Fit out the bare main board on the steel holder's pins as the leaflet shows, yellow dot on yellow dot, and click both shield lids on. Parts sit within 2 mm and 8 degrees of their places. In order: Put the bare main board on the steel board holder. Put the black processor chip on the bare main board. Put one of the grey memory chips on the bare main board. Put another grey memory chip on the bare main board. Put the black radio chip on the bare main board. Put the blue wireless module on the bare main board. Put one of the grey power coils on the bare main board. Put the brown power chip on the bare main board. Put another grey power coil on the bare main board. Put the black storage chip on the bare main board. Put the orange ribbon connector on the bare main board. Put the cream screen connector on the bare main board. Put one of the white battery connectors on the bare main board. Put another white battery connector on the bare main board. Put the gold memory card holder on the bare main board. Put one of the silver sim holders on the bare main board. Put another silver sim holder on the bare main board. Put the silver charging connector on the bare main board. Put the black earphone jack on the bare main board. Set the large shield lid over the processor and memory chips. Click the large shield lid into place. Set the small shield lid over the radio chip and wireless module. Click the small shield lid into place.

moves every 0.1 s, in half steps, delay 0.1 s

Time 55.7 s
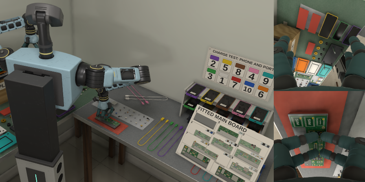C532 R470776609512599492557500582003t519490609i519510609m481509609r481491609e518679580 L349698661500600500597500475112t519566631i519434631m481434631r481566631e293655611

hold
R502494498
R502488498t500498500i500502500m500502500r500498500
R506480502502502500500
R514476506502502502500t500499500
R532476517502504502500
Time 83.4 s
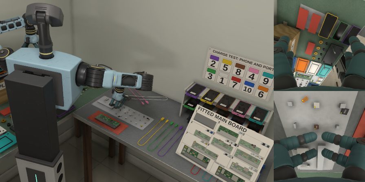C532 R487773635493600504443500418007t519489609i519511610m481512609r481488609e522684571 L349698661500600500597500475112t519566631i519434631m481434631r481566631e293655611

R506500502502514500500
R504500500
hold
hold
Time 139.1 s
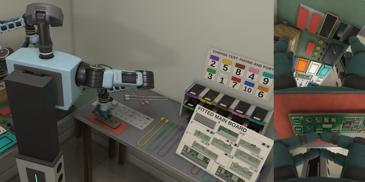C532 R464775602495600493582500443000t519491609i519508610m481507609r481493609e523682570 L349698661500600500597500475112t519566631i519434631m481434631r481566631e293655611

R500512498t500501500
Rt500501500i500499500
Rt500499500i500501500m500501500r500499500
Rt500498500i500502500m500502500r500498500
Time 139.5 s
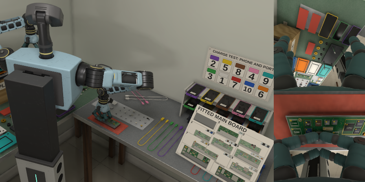C532 R464776601495600493582500443000t519491609i519508610m481507609r481493609e523682571 L349698661500600500597500475112t519566631i519434631m481434631r481566631e293655611

hold
Rt500499500m500502500r500498500
Rm500502500
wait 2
R500494498
R502488498t500499500i500502499m500502500r500498500
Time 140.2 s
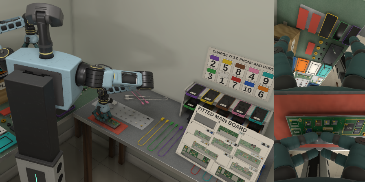C532 R464776602495600493582500443004t519490609i519510610m481510609r481490609e523682571 L349698661500600500597500475112t519566631i519434631m481434631r481566631e293655611

R512482496
R526478495
R554480493
R580482492500498500500
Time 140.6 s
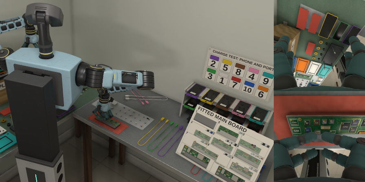C532 R467773601495600493582500443007t519489609i519511609m481512609r481488609e525680567 L349698661500600500597500475112t519566631i519434631m481434631r481566631e293655611

R604486489
R620490487
R630494486500498498500
R632498486
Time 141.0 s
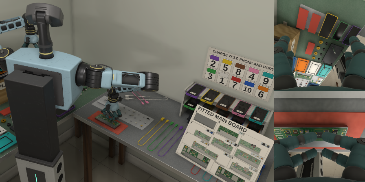C532 R484771600494600493583501444007t519489609i519512609m481512609r481488609e530675553 L349698661500600500597500475112t519566631i519434631m481434631r481566631e293655611

R628502485500498498500
R622504487
R604506489500498498500
R582506490
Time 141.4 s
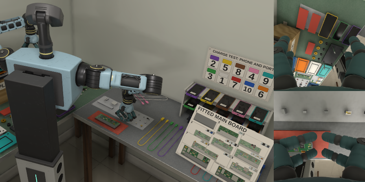C532 R505772598495600493583500445007t519489609i519512609m481512609r481488609e531672543 L349698661500600500597500475112t519566631i519434631m481434631r481566631e293655611

R556506494500498498500
R534504497
R518502498
R506500498500500500500
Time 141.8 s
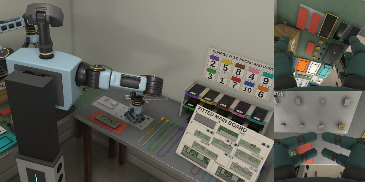C532 R515773597495600493584500445007t519489609i519512609m481512609r481488609e531672541 L350698661500600500597500475112t519566631i519434631m481434631r481566631e293655611

hold
hold
hold
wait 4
R498510498500504500500
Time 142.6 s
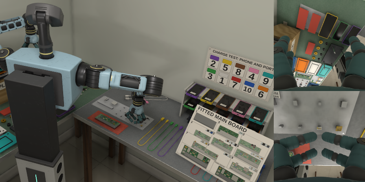C532 R515773597495600493584500445007t519489609i519512609m481512609r481488609e531672541 L349698661500600500597500475112t519566631i519434631m481434631r481566631e293655611

R496520498500506500500
R496526498500506500500e499506524
R498524500
R500518500
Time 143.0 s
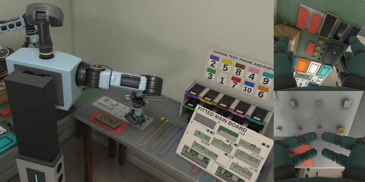C532 R515776597495600493582500443007t519489609i519512609m481512609r481488609e531673543 L349698661500600500597500475112t519566631i519434631m481434631r481566631e293655611

hold
R500504498
hold
Rt500505500i500495500m500495500r500505500
R498500498
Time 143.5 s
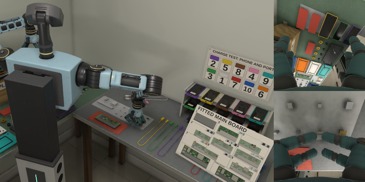C532 R515778597495600493582500443007t519489609i519512609m481512609r481488609e531673544 L349698661500600500597500475112t519566631i519434631m481434631r481566631e293655611

Rt500505500m500495500r500505500
Rt500504500m500495500r500505500
Rt500501499i500499499m500500499r500500499
hold
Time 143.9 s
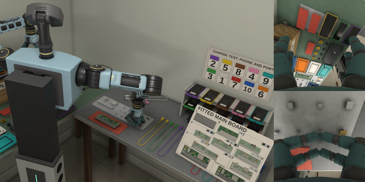C532 R515778597495600493582500443000t519493610i519509610m481507609r481493610e531673544 L349698661500600500597500475112t519566631i519434631m481434631r481566631e293655611

hold
R500496498t500500499
R498490498
R492482498
R480476497
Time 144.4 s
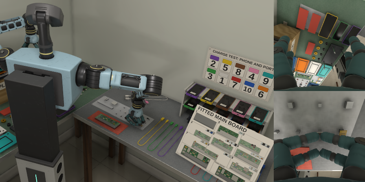C532 R515777597495600493582500443001t519492609i519509609m481508608r481492608e531673544 L350698661500600500597500475112t519566631i519434631m481434631r481566631e293655611

R458474499
R434476498
R408478500i500498499
R390480499
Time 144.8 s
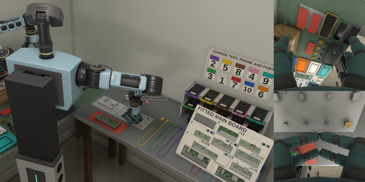C532 R508773597495600493582500443000t519492609i519509609m481508608r481492608e531672544 L349698661500600500597500475112t519566631i519434631m481434631r481566631e293655611

R378484499
R376490499e492512562
R380494499
R390498497
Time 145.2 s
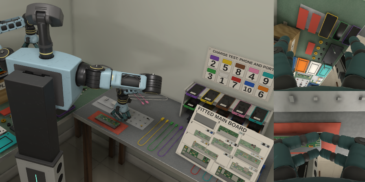C532 R488771597496600493582500443000t519492609i519509609m481508608r481492608e530674553 L349698661500600500597500475112t519566631i519434631m481434631r481566631e293655611

R408500498
R426502498
R450502499
R468502497
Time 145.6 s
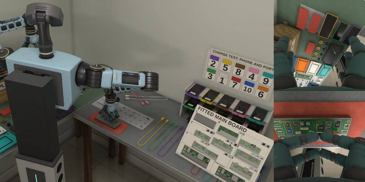C532 R472771597496600493582499443000t519492609i519509609m481508608r481492608e527678562 L349698661500600500597500475112t519566631i519434631m481434631r481566631e293655611

R484502498
hold
hold
hold
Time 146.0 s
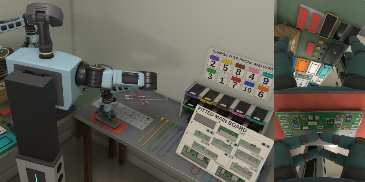C532 R470771597495600493582500443000t519492609i519509609m481508608r481492608e527678563 L349698661500600500597500475112t519566631i519434631m481434631r481566631e293655611

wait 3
R502500496
hold
hold
R500500498
hold
hold
R500508498
